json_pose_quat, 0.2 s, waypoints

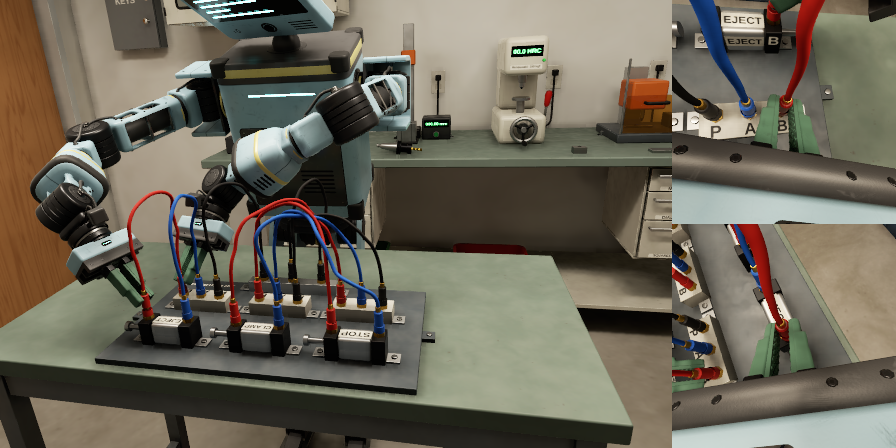R 630 -113 97, 18 69 -70, 97 -25 0, 12. L 508 -103 74, 69 -19 -70, -26 -96 0, 12. Base. Camera 1275 401 478, -91 -23 -34, -22 97 -6
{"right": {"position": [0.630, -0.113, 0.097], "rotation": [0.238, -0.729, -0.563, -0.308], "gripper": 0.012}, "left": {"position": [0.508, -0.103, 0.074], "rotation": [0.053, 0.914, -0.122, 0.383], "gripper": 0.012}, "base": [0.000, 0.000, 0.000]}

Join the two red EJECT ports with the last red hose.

{"right": {"position": [0.628, -0.115, 0.067], "rotation": [0.228, -0.739, -0.567, -0.284], "gripper": 0.000}, "left": {"position": [0.508, -0.099, 0.053], "rotation": [0.047, 0.925, -0.125, 0.357], "gripper": 0.000}}
